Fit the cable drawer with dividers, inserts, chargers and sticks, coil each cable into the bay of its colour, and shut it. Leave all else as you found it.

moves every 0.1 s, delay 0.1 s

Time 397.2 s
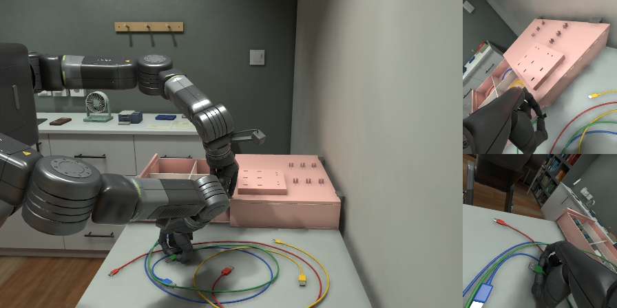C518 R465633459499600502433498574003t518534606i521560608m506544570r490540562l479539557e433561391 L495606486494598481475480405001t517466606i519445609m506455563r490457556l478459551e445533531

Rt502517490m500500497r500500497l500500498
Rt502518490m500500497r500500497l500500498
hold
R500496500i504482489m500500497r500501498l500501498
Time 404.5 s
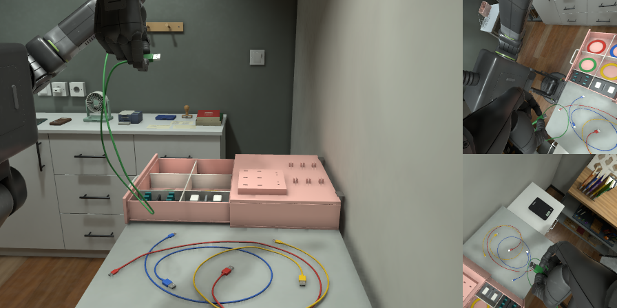C518 R460517433514581557504557418004t517534606i518560608m506545562r490543556l478542551e413486364 L445511473530589467582458462001t517466606i519445609m506455563r490457556l478459551e425481543

B498523500
R499498506 B498532499
B497540499
B497548499
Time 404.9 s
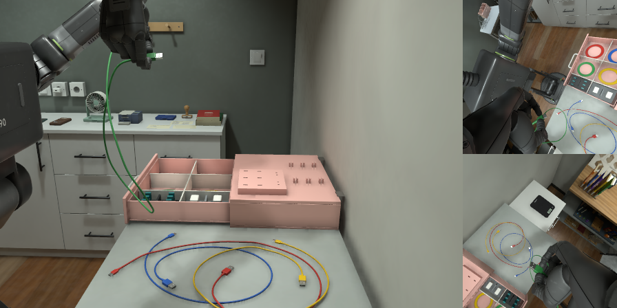C518 R459517443514581558504558418004t517534606i518560608m506545562r490543556l478542551e413486373 L445511484530589467582458461001t517466606i519445609m506455563r490457556l478459551e424481553

B496554499
B496559499
B496562499
B496565499
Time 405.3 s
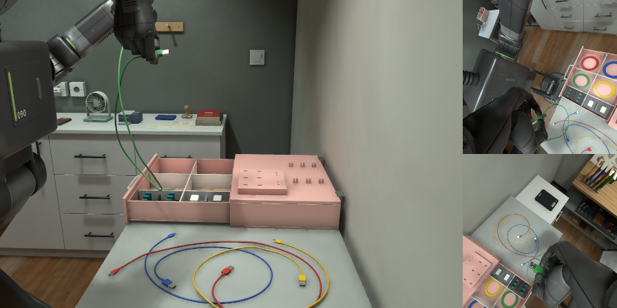C518 R459517467514581557504557418004t517534606i518560608m506545562r490543556l478542551e411486395 L444511507530589466582458461001t517466606i519445609m506455563r490457556l478459551e424481574

B495566499
B495565499
B496563499
L498499501500500499500 B496559499
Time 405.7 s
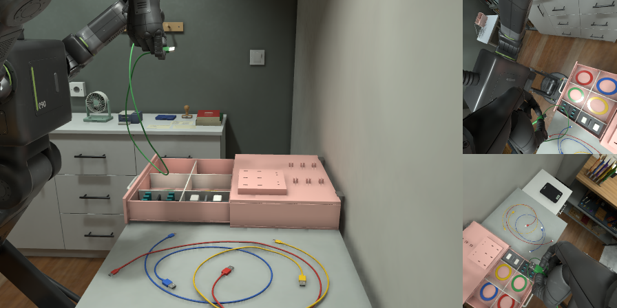C518 R458517498514581557504557418004t517534606i518560608m506545562r490543556l478542551e410486429 L443511539530589466582458461001t517466606i519445609m506455563r490457556l478459551e424481608

B496555499
B497548499
B497541499
B497533500
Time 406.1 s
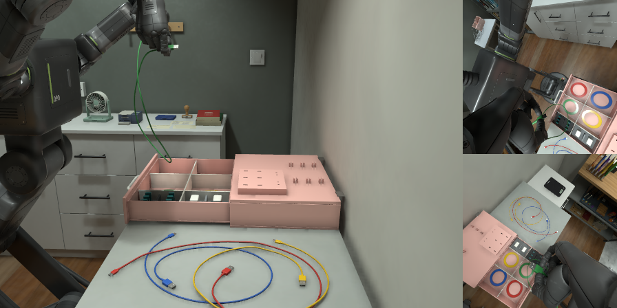C518 R458517519514581557503557418004t517534606i518560608m506545562r490543556l478542551e410486450 L443511560530589466581457461001t517466606i519445609m506455563r490457556l478459551e423481629

B498524500
B499515500
hold
hold
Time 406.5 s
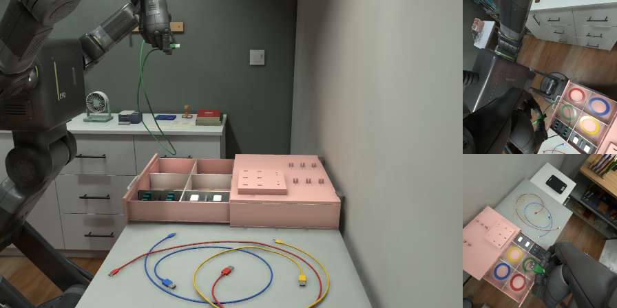C518 R457517526514581557503557418004t517534606i518560608m506545562r490543556l478542551e409486457 L443511567530589466581457461001t517466606i519445609m506455563r490457556l478459551e423481636

B500500500
hold
hold
hold
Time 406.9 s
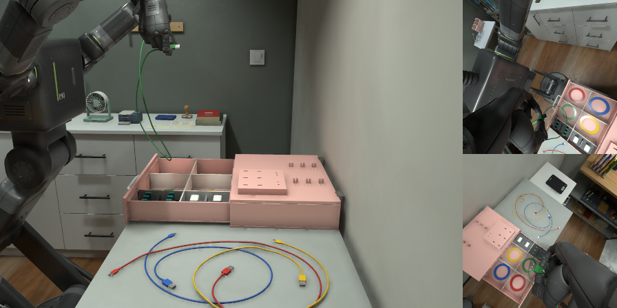C518 R457517525514581557503558418004t517534606i518560608m506545562r490543556l478542551e409486457 L443511566530589466581457461001t517466606i519445609m506455563r490457556l478459551e423481637

R499503502e510516500 L499503502e508514499
R499511500e521537500 L499511500e518531497
R500519499e527551502 L500519499e522544496
R501519499e523547504 L501519499e519542495
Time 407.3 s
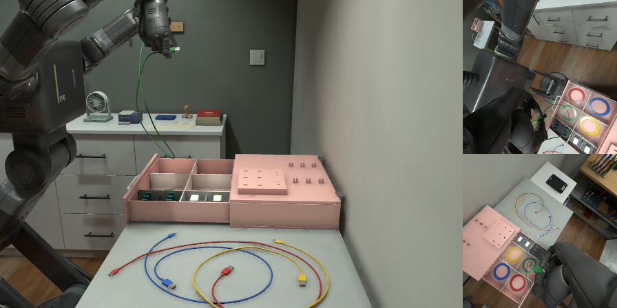C518 R457520526514581557503557418004t517534606i518560608m506545562r490543556l478542551e413492457 L442514567530589466581457461001t517466606i519445609m506455563r490457556l478459551e426486637

R500513500e513531503 L500513500e512528496
R497503501 L497503501
hold
hold
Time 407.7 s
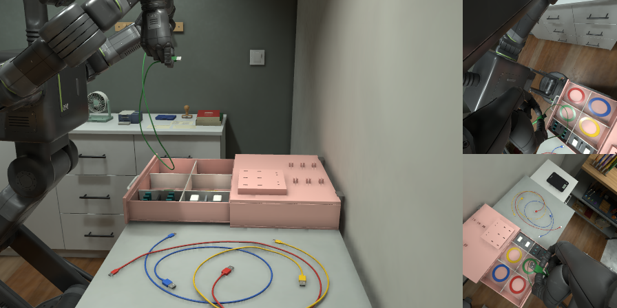C518 R458524526514581557503557418004t517534606i518560608m506545562r490543556l478542551e419506458 L443518566530589466582457461001t517466606i519445609m506455563r490457556l478459551e431498635

hold
hold
hold
hold
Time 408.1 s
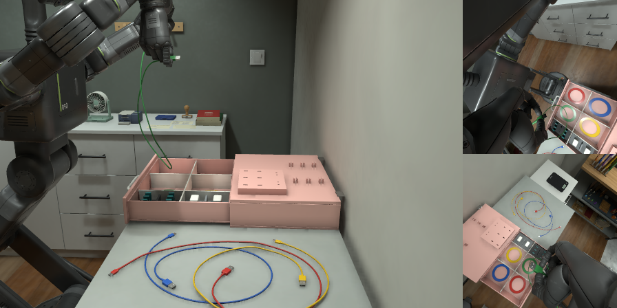C518 R457524526514581557503557418004t517534606i518560608m506545562r490543556l478542551e419505458 L443518567530589466582457461001t517466606i519445609m506455563r490457556l478459551e431498635

hold
hold
hold
hold
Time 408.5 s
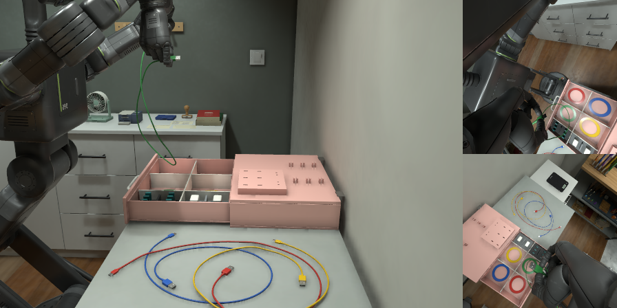C518 R457524526514581557503557418004t517534606i518560608m506545562r490543556l478542551e419505458 L443518567530589466581457461001t517466606i519445609m506455563r490457556l478459551e431498635

hold
hold
hold
hold
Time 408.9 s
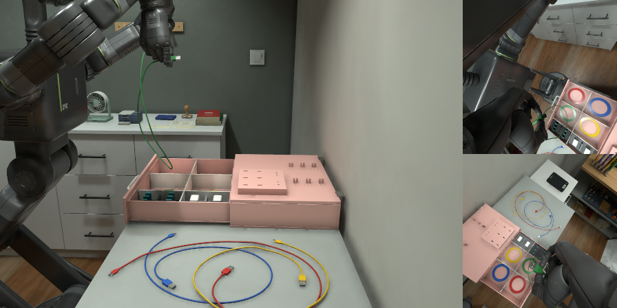C518 R457524526514581557503557418004t517534606i518560608m506545562r490543556l478542551e419505458 L443518567530589466582457461001t517466606i519445609m506455563r490457556l478459551e431498635

hold
hold
hold
hold
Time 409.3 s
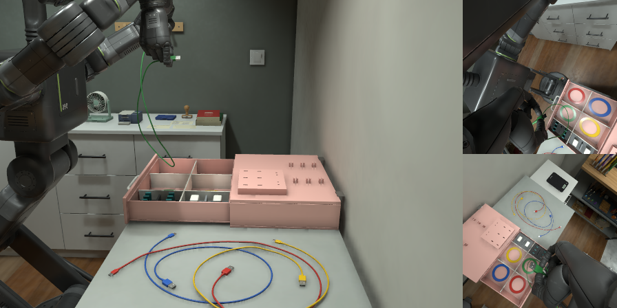C518 R457524526514581557503557418004t517534606i518560608m506545562r490543556l478542551e419505458 L443518567530589466581457461001t517466606i519445609m506455563r490457556l478459551e431498635

hold
hold
hold
hold
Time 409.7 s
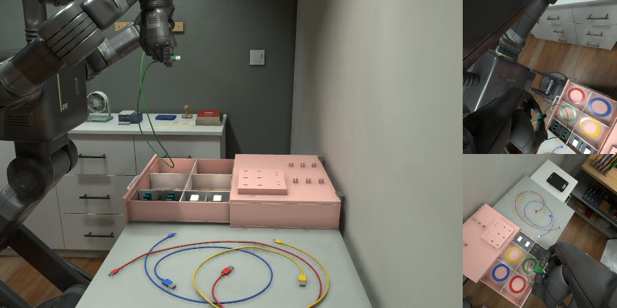C518 R457524526514581557503557418004t517534606i518560608m506545562r490543556l478542551e419505458 L443518567530589466582457461001t517466606i519445609m506455563r490457556l478459551e431498635

hold
R500509499e497500496 L499509502e499501505
R500521498e493501490 L500521504e496501512
R501538496e489502484 L502538506e494503519
R502551494e487504482 L503551508e498512522
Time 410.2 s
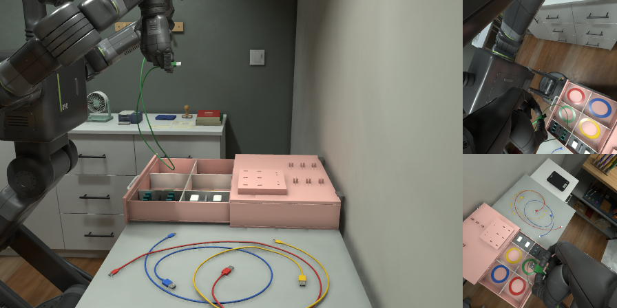C518 R458530525515581557503557418004t517534606i518560608m506545562r490543556l478542551e418505456 L443524567530589466581457461001t517466606i519445609m506455563r490457556l478459551e431498637

R503560492e491513482 L503560510e504523521
R503563491e497523483 L503564511e507531519
R502561489499500500500e500527485 L505562512500501501500e505531519
R501557485498500500500 L507559515501501501500
